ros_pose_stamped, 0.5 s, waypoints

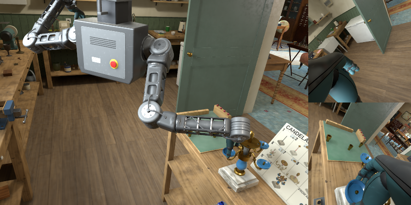R -58 -656 213, 4 -2 -100, 100 6 4, 48, tips 15 14 124, 24 77 126, 7 77 125, -10 43 55. L 325 501 572, 0 0 -100, -100 0 0, 96, tips 15 12 123, 21 -106 124, 4 -106 125, -13 -107 122. Base. Camera -964 -666 861, 81 36 -46, 43 -90 6
right_pose: {position: {x: -0.0580, y: -0.6561, z: 0.2125}, orientation: {x: 0.684, y: 0.729, z: 0.006, w: 0.022}}
right_gripper: {position: 0.0483}
right_thumb: {thumb_x: 0.0153, thumb_y: 0.0137, thumb_z: 0.1244}
right_index: {index_x: 0.0237, index_y: 0.0768, index_z: 0.1255}
right_middle: {middle_x: 0.0067, middle_y: 0.0773, middle_z: 0.1252}
right_ring: {ring_x: -0.0099, ring_y: 0.0428, ring_z: 0.0555}
left_pose: {position: {x: 0.3249, y: 0.5011, z: 0.5717}, orientation: {x: -0.707, y: 0.707, z: 0.000, w: 0.000}}
left_gripper: {position: 0.0960}
left_thumb: {thumb_x: 0.0150, thumb_y: 0.0120, thumb_z: 0.1231}
left_index: {index_x: 0.0211, index_y: -0.1057, index_z: 0.1242}
left_middle: {middle_x: 0.0040, middle_y: -0.1062, middle_z: 0.1253}
left_ring: {ring_x: -0.0126, ring_y: -0.1069, ring_z: 0.1215}
base: {forward: 0.0000, left: 0.0000, turn_left: 0.000}

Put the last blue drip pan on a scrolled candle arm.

right_pose: {position: {x: -0.0579, y: -0.6566, z: 0.2015}, orientation: {x: 0.684, y: 0.729, z: 0.006, w: 0.022}}
right_gripper: {position: 0.0335}
right_thumb: {thumb_x: 0.0162, thumb_y: 0.0267, thumb_z: 0.1233}
right_index: {index_x: 0.0229, index_y: 0.0706, index_z: 0.1245}
right_middle: {middle_x: 0.0067, middle_y: 0.0721, middle_z: 0.1241}
right_ring: {ring_x: -0.0099, ring_y: 0.0428, ring_z: 0.0554}
left_pose: {position: {x: 0.3248, y: 0.5011, z: 0.5719}, orientation: {x: -0.707, y: 0.707, z: 0.000, w: 0.000}}
